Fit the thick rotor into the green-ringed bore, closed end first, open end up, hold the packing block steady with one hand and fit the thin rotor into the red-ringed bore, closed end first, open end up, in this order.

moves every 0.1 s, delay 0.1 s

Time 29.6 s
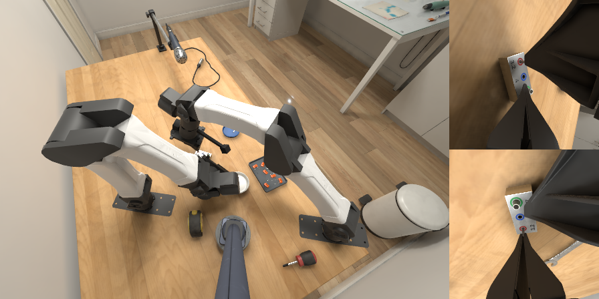C558 R474650343469594509475501403002 L485656338510569572560438551000

R509509497
R506510496498500496500
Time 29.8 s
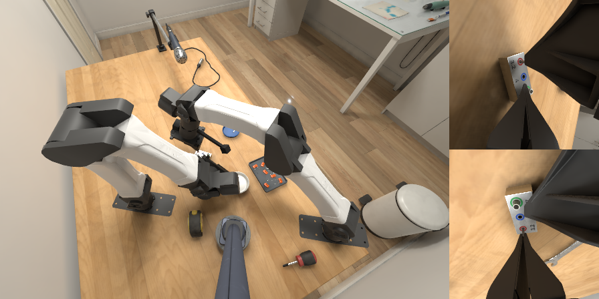C558 R474650342468594509475501403002 L485656338510569572560438551000

R505510498499500497500
R503508498499500498500
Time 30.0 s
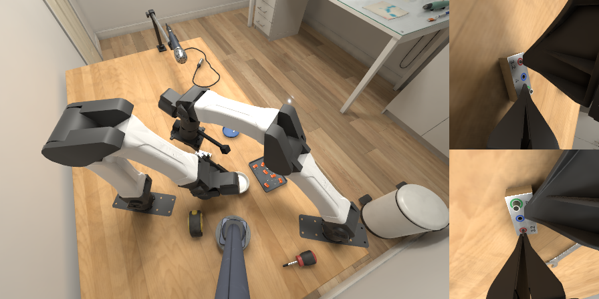C558 R474651342468594509475501403002 L485656338510569572560438551000

R503509498
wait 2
R504511497
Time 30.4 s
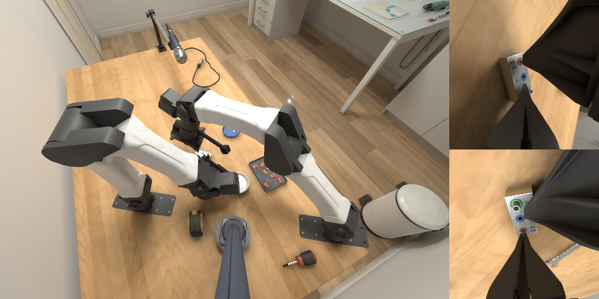C558 R474651342468594509475501403002 L485656338510569572560438551000

R506516495498500496500
R511527494496500493500
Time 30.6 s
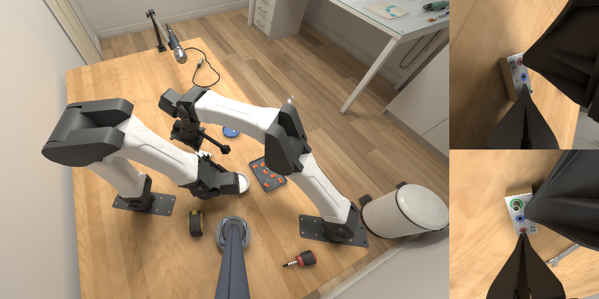C558 R474651342468594509475501403002 L485656338510569572560438551000

R515536492494500491500
R515537490494500490500
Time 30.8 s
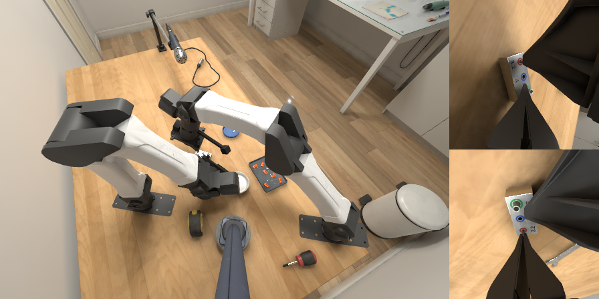C558 R474651343468594509475501403002 L485656338510569572560438551000

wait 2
R509521495497500494500
R504507497499500498511
R504505498499500498500
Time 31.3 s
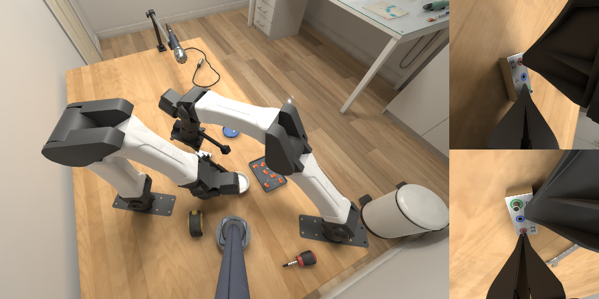C558 R474651342468594510475501403002 L485656338510569572560438551000

R504506497499500498500
hold
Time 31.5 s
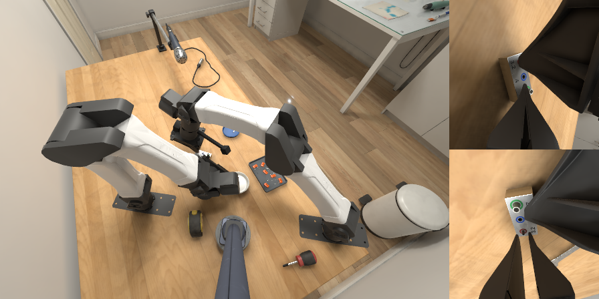C558 R475652342469595509475501403013 L485656338510569572560438551000

R501501499 L497511495
R500492500 L499506498497500501500
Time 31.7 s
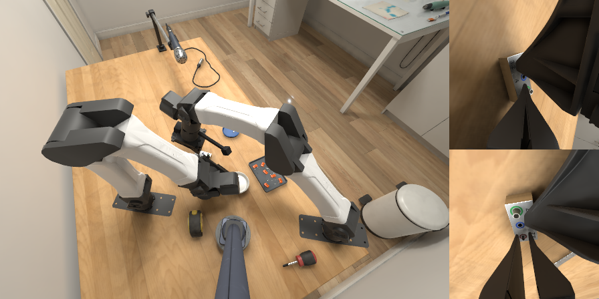C558 R475652342469595509475501403013 L485656338510569572560439551000

R500484499 L500500500499500500500
R500477498501500501500 L501490498500500500500
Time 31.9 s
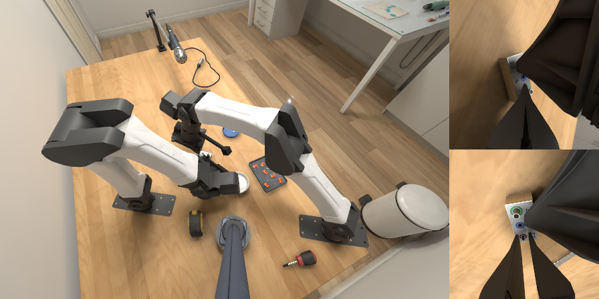C558 R475651342470595508475501403013 L485655338509569572560438551000

R504476498 L501481495
R505479496500501501500 L501474491
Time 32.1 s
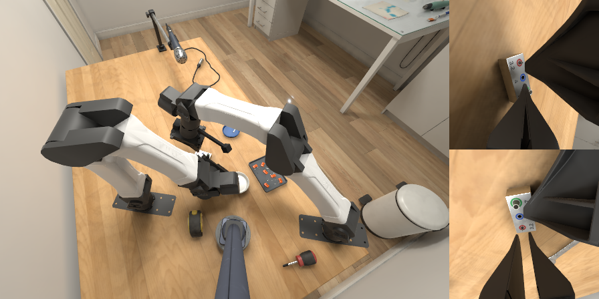C558 R476646342469595509475501403013 L485653338509568572561439550000

R503481496 L500472486
R501486497 L499475485
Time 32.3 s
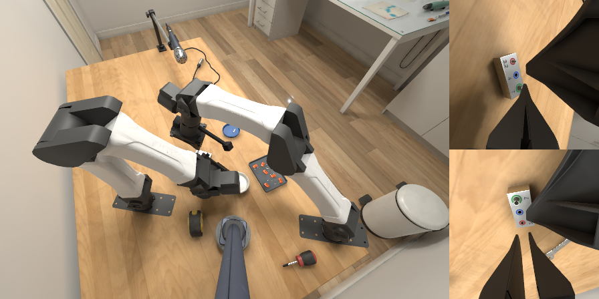C558 R477643341469595509475501403013 L485648336509569572561439551000

L498480487
L499488493
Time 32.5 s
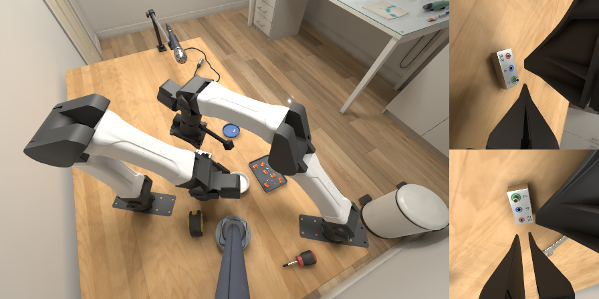C558 R477641341469595509474501403013 L485643333509569572561439551000

L500494497500499499500
hold
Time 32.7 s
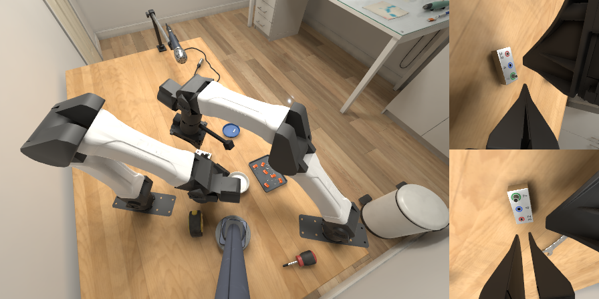C558 R477641341469595509474501403013 L485642332509569572561439551000

hold
L501499500500500499520
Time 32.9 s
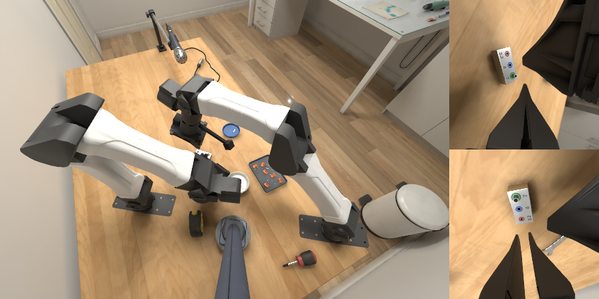C558 R477641341469595509474501403013 L485642332509569572560439551000

hold
hold
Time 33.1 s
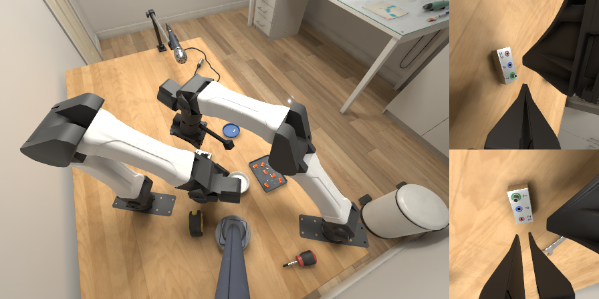C558 R477641341469595509474501403013 L485642332509569572560439552020

hold
hold
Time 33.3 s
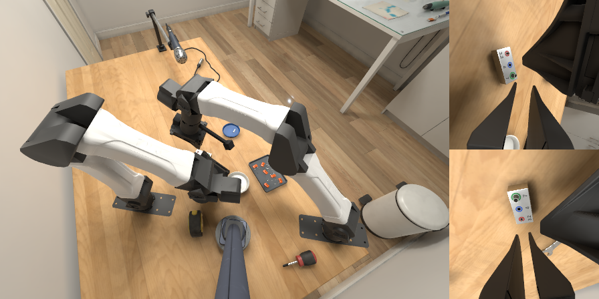C558 R477641341469595509474501403013 L485642332509569572560439551020

hold
hold
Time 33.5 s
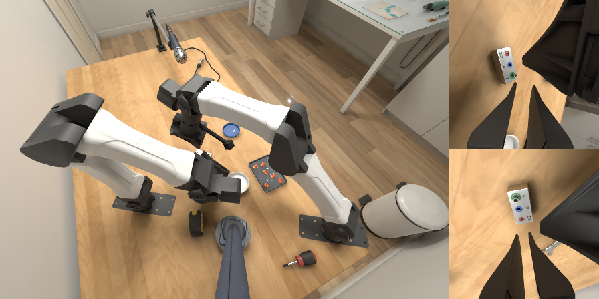C558 R477641341469595509474501403013 L485642332509569572560439551020

hold
hold
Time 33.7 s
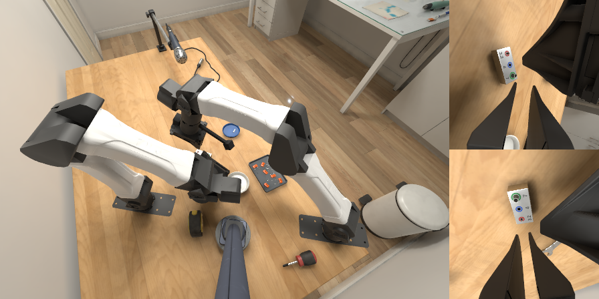C558 R477641341469595509474501403013 L485642332509569572560439551020

hold
hold
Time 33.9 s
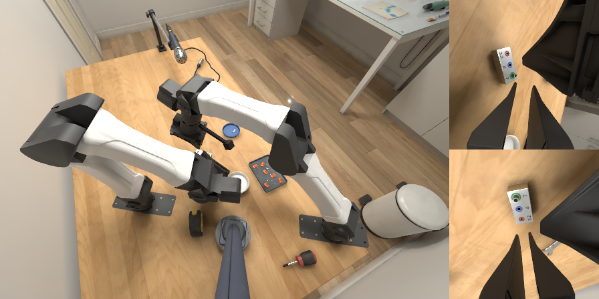C558 R477641341469595509474501403013 L485642332509569572560439551020

done
